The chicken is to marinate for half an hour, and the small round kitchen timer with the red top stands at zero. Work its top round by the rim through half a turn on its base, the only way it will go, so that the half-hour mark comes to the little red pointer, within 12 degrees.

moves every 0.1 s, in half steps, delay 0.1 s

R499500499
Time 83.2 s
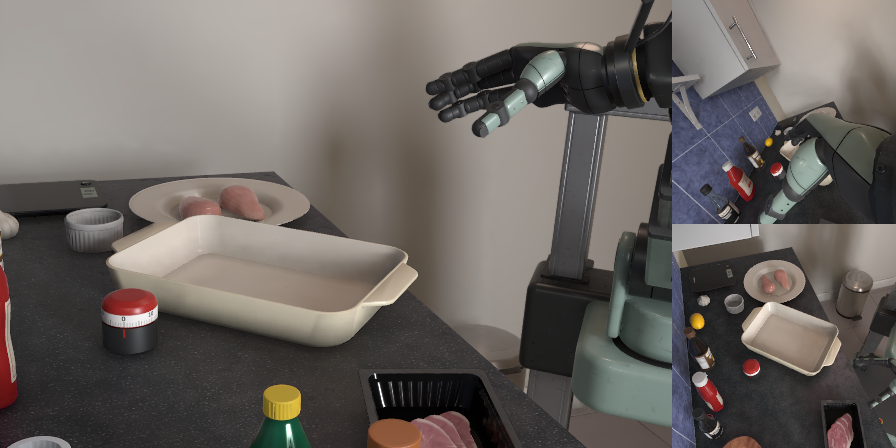C518 R530535450413545482476492597096t515488623i521606624m504606625r487607622e590532451

hold
Re500500500
Re499498501
hold
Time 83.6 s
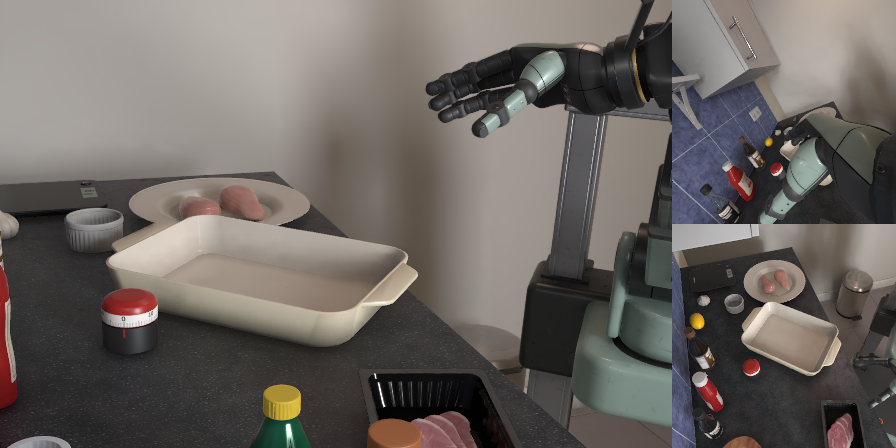C518 R530535450413545482476492597096t515488623i521606624m504606625r487607622e590532451

R500502500e500498503
Re503498503
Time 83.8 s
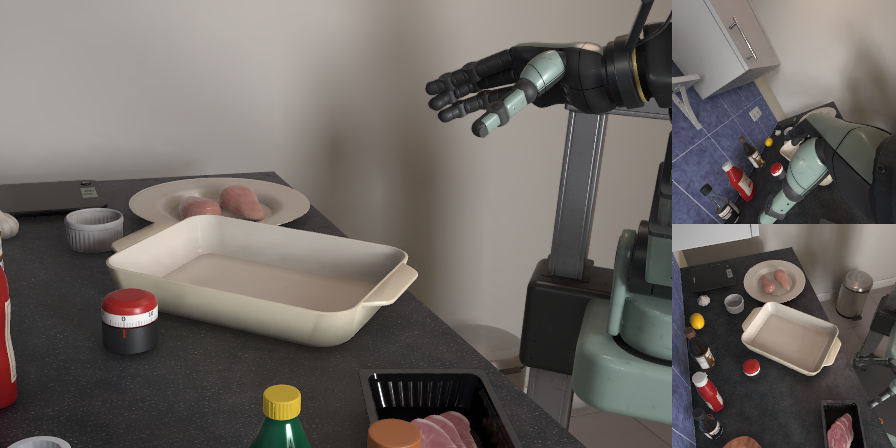C518 R530535450413545482476492597096t515488623i521606624m504606625r487607622e590532451

Re504494504
Re502494504
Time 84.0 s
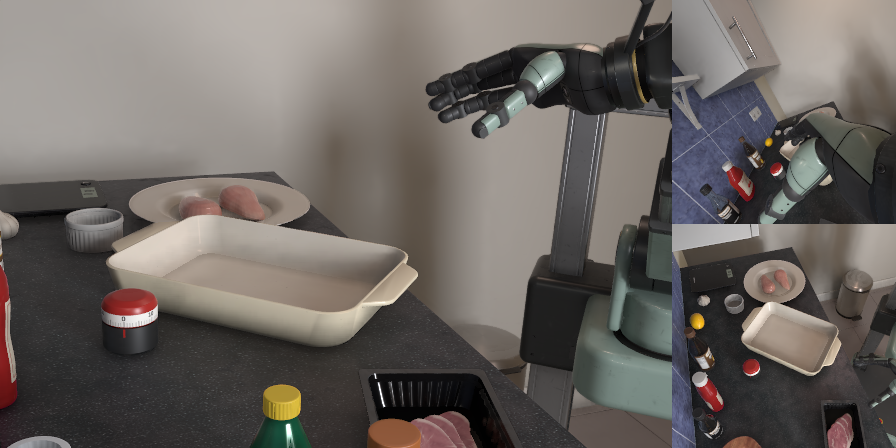C518 R530535450413545482476492597096t515488623i521606624m504606625r487607622e590532451

Re502494504
R499500499e500494503
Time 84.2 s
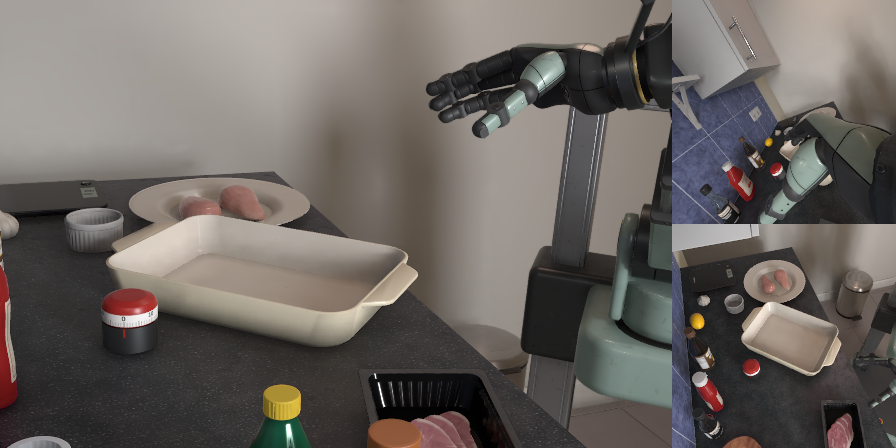C518 R530535450413545482476491597096t515488623i521606624m504606625r487607622e590532452

Re501494501
Re500492503
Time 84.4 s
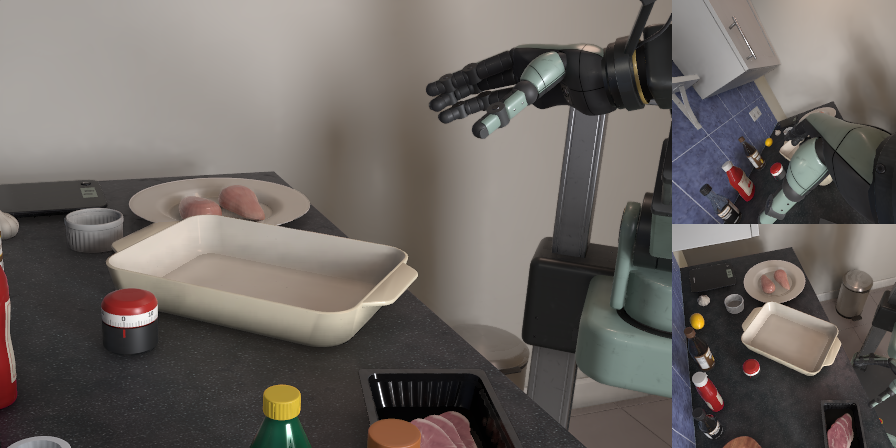C518 R530535450413545482476491597096t515488623i521606624m504606625r487607622e590531452

Re502490504
Re502492504
